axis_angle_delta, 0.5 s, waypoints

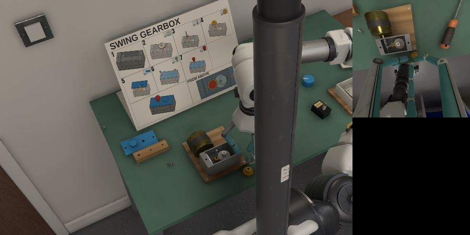R 343 -161 101, 1 1 -100, -65 -76 -1, 21, tips 0 -17 199, 15 8 199, -15 9 199. Base. Camera -141 218 1055, 57 -22 -79, -44 -89 -7

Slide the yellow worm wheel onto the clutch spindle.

position: -1.0 -1.1 -5.9; rotation: -0.02 0.03 1.00 13.0; gripper: 2.1; thumb: 0.0 0.0 0.0; index: 0.0 0.0 0.0; middle: 0.0 0.0 0.0
base: 0.0 0.0 0.0
